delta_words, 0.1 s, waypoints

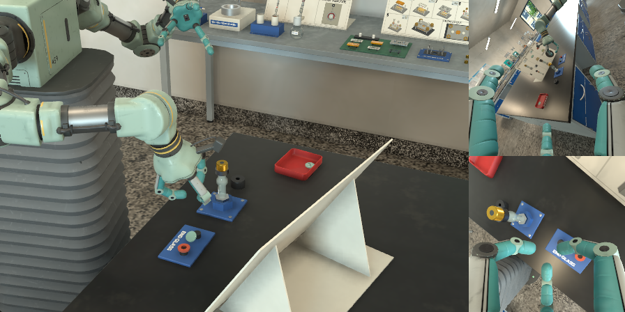R -77 675 1025, 30 90 31, -36 40 -84, 36, tips 0 -27 133, 22 13 133, -22 13 133. L -122 520 1590, 14 19 -97, -96 27 -9, 142, tips 0 82 147, 71 -41 147, -71 -41 147. Base. Camera 785, 0 50 87, 100 0 0

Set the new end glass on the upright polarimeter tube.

R left 7 down 49 near 14 tipaway 4 cw 6 tipleft 2 close 4t500496502i497498499m503499498 L away 1 tipaway 0 B500500500
